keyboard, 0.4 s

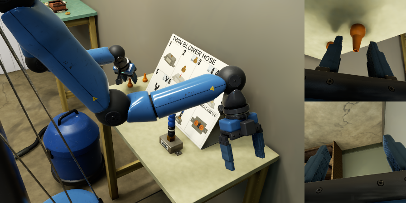R 249 595 593, 20 89 -41, 90 0 44, 94. L -116 739 1292, 20 85 49, -93 0 38, 44. Camera 779, -1 56 83, 100 1 0

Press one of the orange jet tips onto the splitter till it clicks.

L> f1 w1 x40
